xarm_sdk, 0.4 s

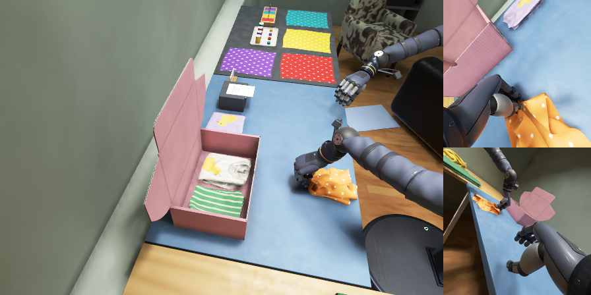R 488 -339 876, 31 38 -87, 53 69 50, 49, tips 15 15 124, 21 79 125, 4 79 125, -12 79 122, -27 81 109. L 639 36 822, -21 2 -98, -98 6 21, 0, tips 13 -41 125, 23 -52 126, 2 -48 125, -13 -47 122, -28 -49 109. Base. Camera 811 648 1588, 14 -66 -73, -98 -19 -1
right.set_servo_cartesian([488.1, -339.2, 875.8, 150.3, 0.6, 141.8])
right.set_gripper_position(431)
right.move_thumb(15.1, 15.0, 124.3)
right.move_index(20.8, 78.6, 125.1)
right.move_middle(4.3, 78.8, 125.0)
right.move_ring(-12.1, 79.1, 121.7)
right.move_little(-27.4, 81.2, 109.3)
left.set_servo_cartesian([638.5, 35.8, 822.0, 167.8, 0.2, -93.4])
left.set_gripper_position(0)
left.move_thumb(13.2, -40.8, 124.8)
left.move_index(22.6, -52.5, 126.4)
left.move_middle(2.0, -48.4, 124.9)
left.move_ring(-12.9, -47.2, 121.8)
left.move_little(-27.8, -48.9, 109.4)
base.move(0.0, 0.0, 0.0)

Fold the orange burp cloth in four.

right.set_servo_cartesian([477.7, -321.0, 873.0, 148.6, 0.7, 138.1])
right.set_gripper_position(432)
right.move_thumb(14.8, 14.9, 124.3)
right.move_index(20.8, 78.3, 125.1)
right.move_middle(4.3, 79.0, 125.0)
right.move_ring(-12.1, 79.7, 121.7)
right.move_little(-27.3, 81.6, 109.3)
left.set_servo_cartesian([634.5, 36.0, 819.7, 167.8, 0.2, -93.4])
left.move_thumb(21.0, -81.6, 101.6)
left.move_index(18.2, -27.0, 114.1)
left.move_middle(4.6, -38.9, 119.8)
left.move_ring(-12.8, -47.4, 121.7)
left.move_little(-27.8, -49.6, 109.4)
base.move(-0.2, 0.0, 0.0)
